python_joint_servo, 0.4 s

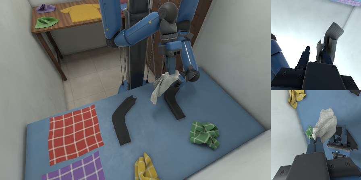R joints -39 -7 139 -22 -106 118, 395 -63 1034, 53 -4 -85, -85 -1 -53, 6. L joints -13 -5 74 105 -82 66, 360 -69 931, 1 -98 19, 100 1 0, 36. Torso joints 739. Base. Camera 718 -380 1444, -55 25 -79, 39 92 2
right.servo_j([-0.687, -0.124, 2.425, -0.391, -1.849, 2.067])
right.gripper.move(0.006)
left.servo_j([-0.233, -0.089, 1.287, 1.840, -1.424, 1.153])
left.gripper.move(0.036)
torso.move(0.739)
base.move(0.000, 0.000, 0.000)

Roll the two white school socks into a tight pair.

right.gripper.move(0.007)
left.servo_j([-0.235, -0.089, 1.286, 1.840, -1.422, 1.153])
base.move(0.000, 0.000, -0.001)
